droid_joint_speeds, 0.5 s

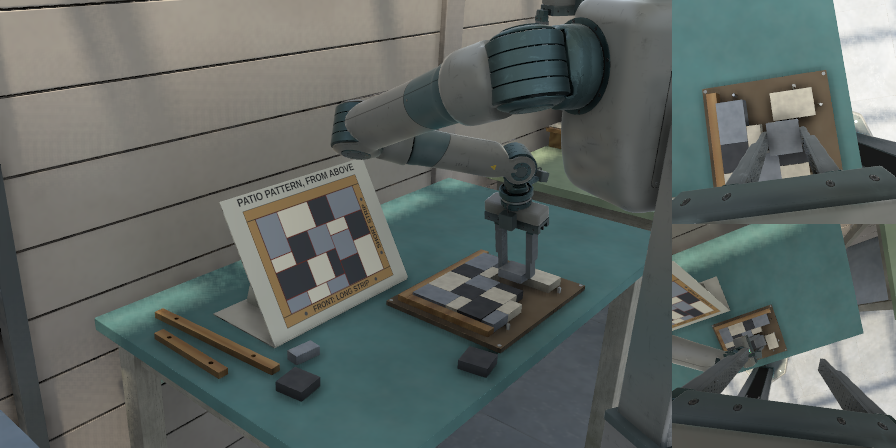R joints 107 38 -84 117 -71 98 -99, 498 -159 1358, 0 0 -100, 0 -100 0, 128. L joints 67 17 -108 116 -130 70 45, 420 -34 945, 10 -19 -98, -89 -45 0, 57. Torso joints 938. Base. Camera -786 847 1628, 87 -32 -38, -35 -94 1

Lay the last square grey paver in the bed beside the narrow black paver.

[0.00, 0.00, 0.00, 0.00, 0.00, 0.00, 0.00, 0.00, -0.04, 0.00, -0.01, -0.05, -0.04, -0.03, -0.01, 0.64, 0.000, 0.000, 0.000, 0.000]
